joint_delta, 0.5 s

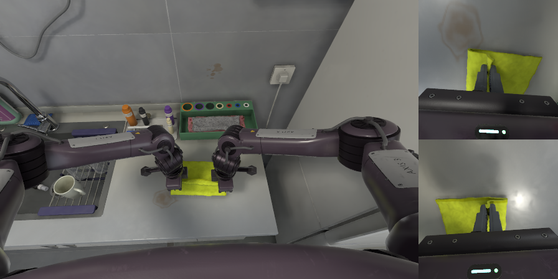R joints 63 23 -103 86 -63 -26 60, 414 -69 36, 6 0 -100, -100 0 -6, 4. L joints 63 28 -102 86 -61 -25 55, 430 102 34, 6 0 -100, 100 1 6, 4. Torso joints 868. Base. Camera 128 -3 767, 56 -3 -83, -5 -100 0

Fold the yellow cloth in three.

R497500496493515494489501 L497493498487508497493501 B500500500
